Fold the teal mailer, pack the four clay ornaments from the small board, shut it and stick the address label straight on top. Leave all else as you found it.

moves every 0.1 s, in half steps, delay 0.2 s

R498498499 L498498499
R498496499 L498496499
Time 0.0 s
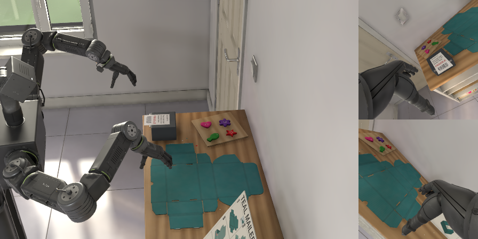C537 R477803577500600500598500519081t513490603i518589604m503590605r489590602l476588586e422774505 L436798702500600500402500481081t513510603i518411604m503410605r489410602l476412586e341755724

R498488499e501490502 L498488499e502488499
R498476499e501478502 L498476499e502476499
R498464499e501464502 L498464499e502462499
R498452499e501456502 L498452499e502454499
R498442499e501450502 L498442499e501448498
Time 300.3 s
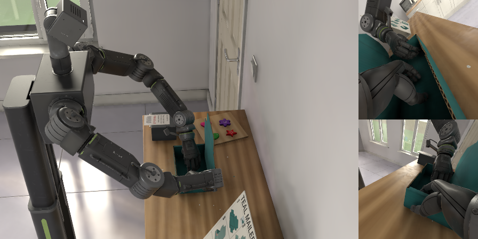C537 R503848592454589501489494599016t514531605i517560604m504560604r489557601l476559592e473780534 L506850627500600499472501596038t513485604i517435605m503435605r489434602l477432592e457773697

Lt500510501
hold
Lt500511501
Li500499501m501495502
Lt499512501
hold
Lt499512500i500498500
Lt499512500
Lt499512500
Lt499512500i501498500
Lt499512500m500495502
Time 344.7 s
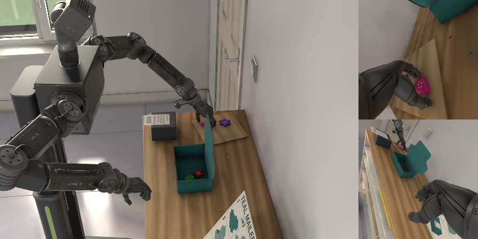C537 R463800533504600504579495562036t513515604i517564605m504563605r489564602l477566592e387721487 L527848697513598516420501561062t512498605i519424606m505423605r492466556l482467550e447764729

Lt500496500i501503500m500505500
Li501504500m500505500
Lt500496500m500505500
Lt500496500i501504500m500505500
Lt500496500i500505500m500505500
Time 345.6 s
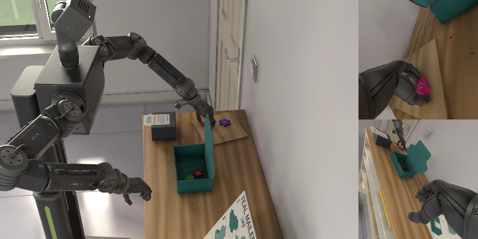C537 R463800533504600504579495562036t513515604i517564605m504563605r489564602l477566592e387721487 L527848697513598516420501561048t513490605i519426605m505434605r492466556l482467550e447764728

Lt500501500i501506500m501500500
Lm500499500
hold
Li500506501
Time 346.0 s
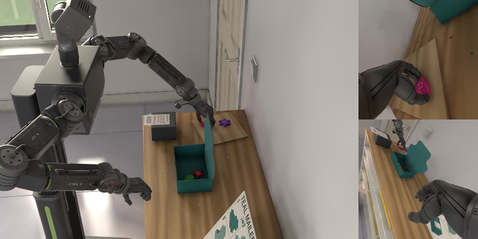C537 R463800533504600504579495562036t513515604i517564605m504563605r489564602l477566592e387721487 L527848697513598516420501560045t513489605i520427605m505436606r492466556l482467550e447764729

hold
Li500506500
Li500504500
hold
Li500505500
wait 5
Lt500497500i500501500m500502500
Lt500493499i500504500m500504499r500500498l500500498
Lt501488499i500506500m500506499
Lt500488498i500508500m500506498r500500497l501500498
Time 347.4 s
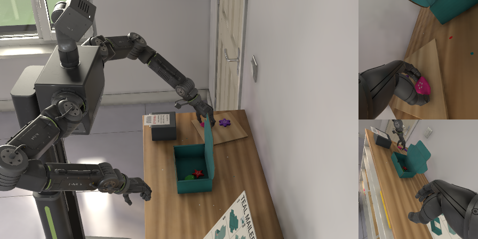C537 R463800533504600504579495562036t513515604i517564605m504563605r489564602l477566592e387721487 L527848697513598516420501561045t513489605i519428605m505436605r492466556l482467550e447764729

Li500509500m500508498l501500498
Li500509500m500509498r500500498
Lt499491499m500510498r500500498l500500498
Lt499490499m500511498r500500498l500500498
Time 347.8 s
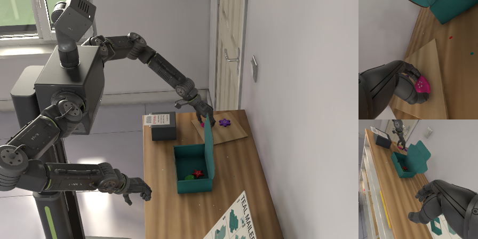C537 R463800533504600504579495562036t513515604i517564605m504563605r489564602l477566592e387721487 L527848697513598516420501561039t513485604i519431605m505436605r492466553l483467548e447764729

L495504504m500511497r500500498
hold
L495500504i500504499r500500498l500500498
L493476498
L485450485501504502500
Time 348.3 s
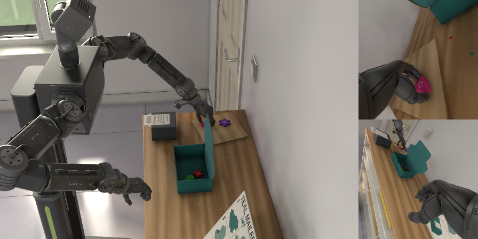C537 R463800533504600504579495562036t513515604i517564605m504563605r489564602l477566592e387721487 L527848697513598516420501561038t513486605i519433605m505437606r492466550l482467546e447764729

L470438453500510500500t500488498i500501500r500499499l500499499
L448446421500516500500
L435456398500518500500e486490510
L432462388500520500500e495496504
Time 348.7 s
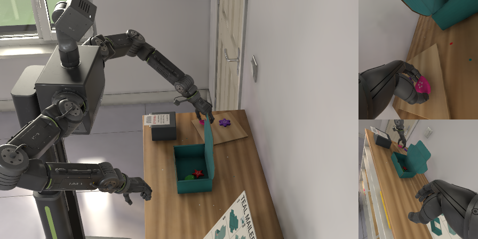C537 R463800534504600503579495562036t513515604i517564605m504563605r489564602l477566592e387721487 L524841693513598516422500563038t513486605i519434605m505437605r492466549l482466544e444760732

L440466384498522501500i500502500r499499499l500499499
L449468379498526501500
L458470375498526501500
L465472371500528500500t500488498i500504500m500510498r500499499
